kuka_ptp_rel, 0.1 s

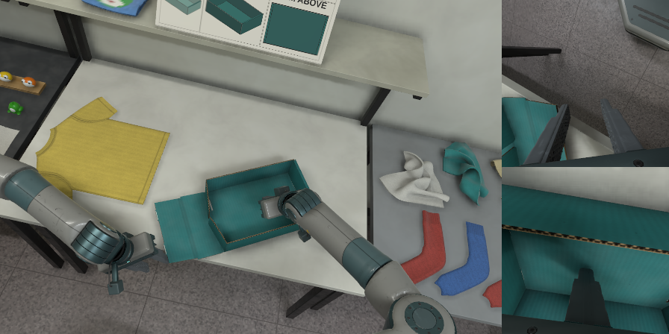R joints 97 48 -116 98 -99 39 18, 718 -247 779, 41 30 -86, -60 80 -1, 0. L joints 74 26 -92 134 -126 80 -35, 441 -13 762, 23 -31 -92, -55 74 -39, 49. Torso joints 590. Base. Camera 194 -204 1745, 54 3 -84, 28 -95 14

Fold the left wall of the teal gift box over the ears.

L: PTP_REL {A1 0.99, A2 -0.15, A3 0.48, A4 -1.25, A5 2.83, A6 0.10, A7 -1.36}
L: GRIP(49.6)
